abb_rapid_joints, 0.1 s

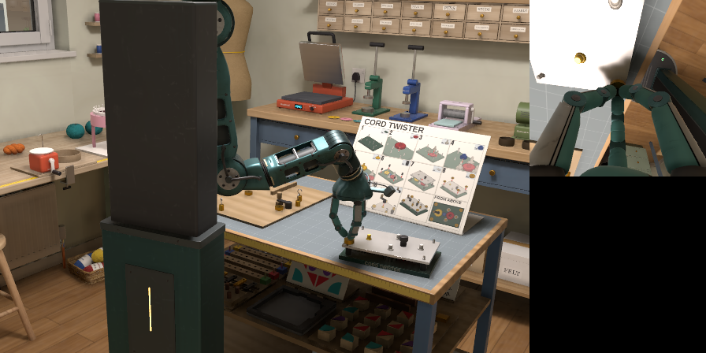R joints 59 1 110 22 -78 146, 296 -284 73, -1 0 -100, -92 40 1, 6, tips 0 -11 153, 10 6 153, -9 5 153. Torso joints 812. Base. Camera -1104 -643 651, 88 37 -29, 40 -92 2
MoveAbsJ [59.1,1.1,109.5,22.1,-77.7,146.3], vmax, fine, tool0;
g_MoveTo 5.6;
Set_thumb [0.0,-11.3,153.0];
Set_index [9.5,5.5,152.7];
Set_middle [-9.5,5.5,152.8];
Set_torso [811.5];
Set_base [0.0,0.0,0.0];

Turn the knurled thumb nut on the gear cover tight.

MoveAbsJ [63.0,5.8,104.7,36.0,-92.5,119.7], vmax, fine, tool0;
g_MoveTo 5.7;
Set_thumb [0.0,-11.2,153.0];
Set_index [8.9,5.7,152.4];
Set_middle [-9.1,5.8,152.8];
Set_base [-0.1,0.0,0.0];
